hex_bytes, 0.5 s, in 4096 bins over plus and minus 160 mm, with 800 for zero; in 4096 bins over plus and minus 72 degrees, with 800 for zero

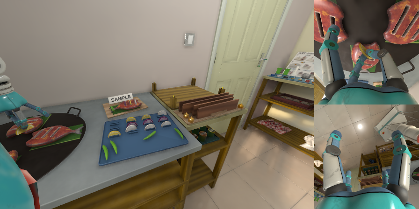R 435 -90 -163, 0 100 0, -77 0 64, 126, tips 0 -73 123, 72 0 123, 0 72 123, -72 0 123. L -484 257 336, 0 100 1, -94 0 34, 0, tips 0 7 122, 75 0 122, 0 -6 123, -77 0 122. Base. Head 40 27. Camera 334, 0 45 89, 100 0 0

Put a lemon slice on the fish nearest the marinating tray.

800800800800800800000800800800800800800800800800800800800C6BC5781080080A5A0FFF800800800800800800800800800800800800800800800800800
